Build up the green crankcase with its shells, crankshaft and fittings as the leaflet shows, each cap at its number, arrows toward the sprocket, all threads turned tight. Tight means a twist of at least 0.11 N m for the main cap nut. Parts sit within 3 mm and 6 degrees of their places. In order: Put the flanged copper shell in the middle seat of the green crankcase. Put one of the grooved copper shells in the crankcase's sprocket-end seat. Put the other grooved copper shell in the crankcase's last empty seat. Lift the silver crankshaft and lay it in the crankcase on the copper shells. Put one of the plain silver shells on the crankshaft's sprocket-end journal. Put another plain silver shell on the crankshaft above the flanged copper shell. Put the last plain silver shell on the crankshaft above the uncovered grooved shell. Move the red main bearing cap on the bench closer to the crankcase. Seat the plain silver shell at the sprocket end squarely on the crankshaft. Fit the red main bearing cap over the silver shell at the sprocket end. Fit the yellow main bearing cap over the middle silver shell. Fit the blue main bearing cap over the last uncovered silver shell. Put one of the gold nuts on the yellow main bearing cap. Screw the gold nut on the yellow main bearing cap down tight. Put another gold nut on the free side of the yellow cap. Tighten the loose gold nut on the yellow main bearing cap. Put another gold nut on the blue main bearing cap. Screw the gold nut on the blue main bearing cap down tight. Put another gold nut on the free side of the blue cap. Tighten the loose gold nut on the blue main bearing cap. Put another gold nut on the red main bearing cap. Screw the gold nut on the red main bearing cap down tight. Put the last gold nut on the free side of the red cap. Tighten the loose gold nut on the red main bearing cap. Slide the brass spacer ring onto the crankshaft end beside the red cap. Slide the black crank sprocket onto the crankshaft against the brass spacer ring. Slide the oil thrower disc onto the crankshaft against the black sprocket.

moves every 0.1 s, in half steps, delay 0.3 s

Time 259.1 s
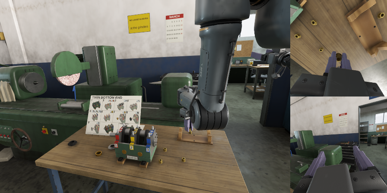C516 R658505469486481597599490512080e730509363 L550603442500600500586500552016e543543354

L401474485500450502500e503500504
L401474485500450502500
L403474485500452500500
L403474485500452500500
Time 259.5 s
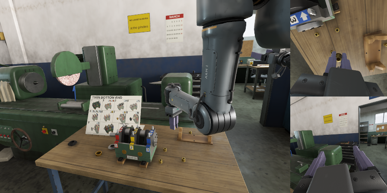C516 R658505469486481597599490512080e730509363 L530598439500600500564500576016e544543351

L401476485500452502500
L399478485500450502500
L399482485500450502500
L401488485500452502500
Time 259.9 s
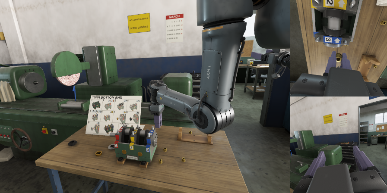C516 R658505469486481597599490512080e730510363 L506592435501600500527500596016e543543356

L415498487500458502500
L433508489500468502500
L463518493502482502500
L486526496
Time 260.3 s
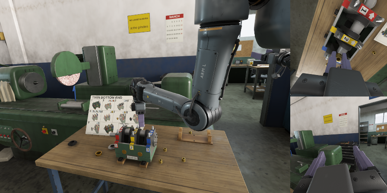C516 R658505469486481597599490512080e730510363 L486589432501600499494501600016e537543359

L500520498500500500500
hold
L500498502500500500500
hold
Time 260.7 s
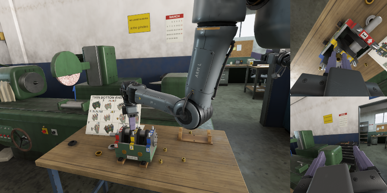C516 R658505469486481597599490512080e730510363 L477592431500600500478500597016e532542360

L500500500
L500506500
L500510502
L500510500
